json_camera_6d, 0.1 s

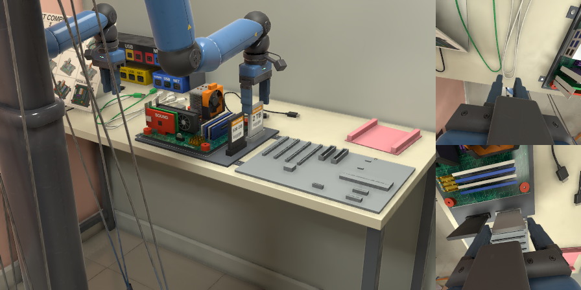R 106 -114 1581, 3 91 42, 58 -35 74, 80. L -326 -172 1729, 3 91 41, 82 22 -53, 26. Base. Camera 1489, -3 -91 -42
{"right": {"position": [0.106, -0.114, 1.581], "rotation": [-0.817, -0.222, 0.533, 0.577, -0.354, 0.736], "gripper": 0.080}, "left": {"position": [-0.326, -0.172, 1.729], "rotation": [0.577, -0.353, 0.737, 0.817, 0.218, -0.534], "gripper": 0.026}, "base": [0.000, 0.000, 0.000]}

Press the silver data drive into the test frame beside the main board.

{"right": {"position": [0.106, -0.142, 1.569], "rotation": [-0.817, -0.222, 0.533, 0.577, -0.354, 0.736], "gripper": 0.080}, "left": {"position": [-0.325, -0.172, 1.729], "rotation": [0.577, -0.353, 0.737, 0.817, 0.219, -0.534], "gripper": 0.026}, "base": [0.000, 0.000, -0.001]}
